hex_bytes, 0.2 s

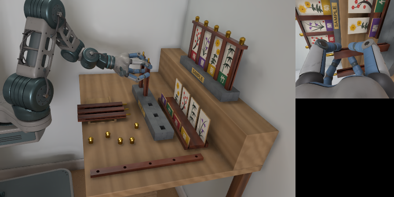R 31 413 981, 94 21 28, -35 67 65, 33, tips 0 -25 157, 27 0 157, 0 27 157, -28 0 157. Base. Camera 595, 5 50 86, 100 -9 0

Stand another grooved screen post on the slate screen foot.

800800800800800800C208007B48078418008108008328057CB800803800800800
